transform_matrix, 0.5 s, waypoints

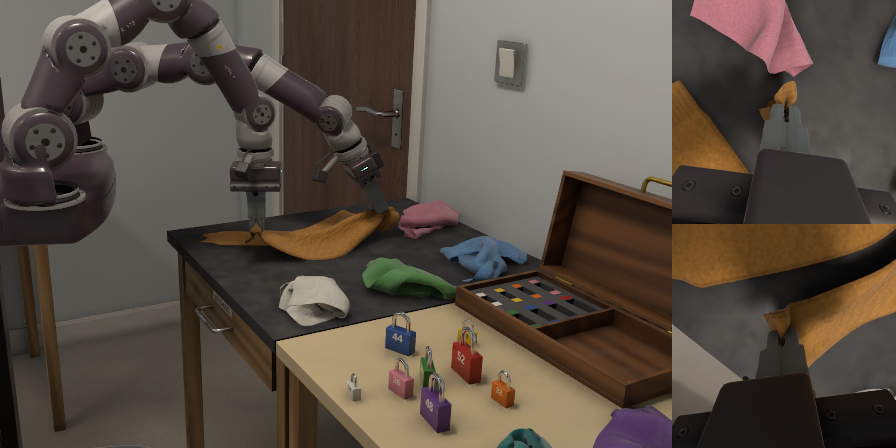R 429 -62 887, 1 0 -100, 99 -16 1, 4. L 695 15 893, 47 4 -88, 9 -100 0, 3. Base. Camera 314 -1503 1363, 18 93 -31, 98 -18 2
right matrix: 0.158 0.987 0.010 0.429 0.987 -0.158 0.002 -0.062 0.004 0.009 -1.000 0.887; gripper: 0.004
left matrix: 0.876 0.089 0.474 0.695 0.080 -0.996 0.039 0.015 0.475 0.004 -0.880 0.893; gripper: 0.003
base: 0.000 0.000 0.000

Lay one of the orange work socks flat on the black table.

right matrix: 0.112 0.994 0.005 0.416 0.994 -0.112 0.009 -0.001 0.009 0.004 -1.000 0.902; gripper: 0.001
left matrix: 0.872 0.130 0.473 0.671 0.113 -0.992 0.064 0.091 0.477 -0.002 -0.879 0.908
